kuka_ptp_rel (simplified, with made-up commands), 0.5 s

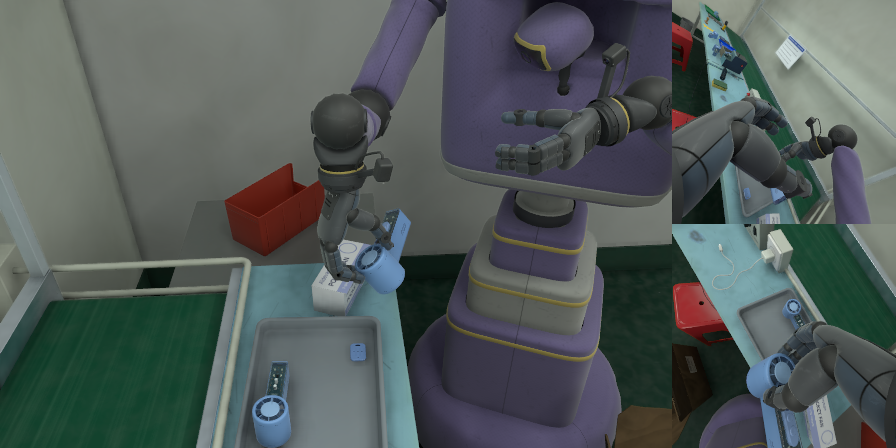R joints 45 13 -17 84 25 -110 64, 552 -205 238, -30 50 -81, 63 -53 -56, 45, tips 17 10 106, 26 71 107, 7 71 107. L joints 28 16 -43 126 -164 51 -73, 442 -48 401, 10 -99 -12, -98 -12 14, 75, tips 17 5 105, 26 -86 107, 7 -86 107. Torso joints 373. Camera 1163 26 761, -74 -34 -58, -39 92 -4

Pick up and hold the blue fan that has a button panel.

R: PTP_REL {A1 4.86, A2 9.06, A3 -7.41, A4 4.05, A5 30.69, A6 -3.85, A7 28.83}
R: GRIP(29.6)
L: PTP_REL {A1 -7.55, A2 -2.99, A3 3.62, A4 -1.07, A5 -0.49, A6 -8.68, A7 -2.02}
L: GRIP(74.6)
SET_torso({t1 -0.9})
